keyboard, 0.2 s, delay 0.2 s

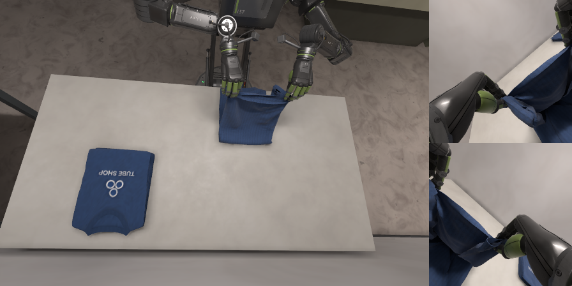R 143 669 424, 7 93 -37, 17 -37 -91, 1, tips 15 35 125, 20 52 126, 4 52 128, -13 47 122, -27 49 110. L 358 668 422, -5 93 -36, 16 36 92, 1, tips 15 -38 126, 21 -54 127, 4 -53 127, -13 -47 122, -27 -49 110. Base. Camera 1740, 9 95 31, 100 -10 0

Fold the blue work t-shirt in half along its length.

R> d1 s15 x1 L> s15 x1 B -15 -1 0.1
